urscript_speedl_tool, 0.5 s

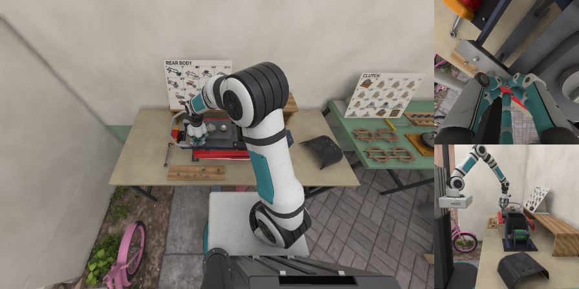R -110 700 478, -5 100 -4, 97 4 -24, 22, tips 0 -19 147, 18 -6 147, 11 15 147, -11 15 147, -18 -6 146. Base. Head 0 57. Camera 906, 0 84 54, 100 0 0

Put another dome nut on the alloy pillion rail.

speedl(in_tool([-0.115, -0.077, -0.130, -0.03, 0.03, -0.68]), a=5)
rq_move(220)
set_thumb([0.000, 0.000, 0.000])
set_index([0.000, 0.000, 0.000])
set_middle([0.000, 0.000, 0.000])
set_ring([0.000, 0.000, 0.000])
set_little([0.000, 0.000, 0.000])
set_base([0.000, 0.000, 0.000])
set_head([0.00, 0.00])
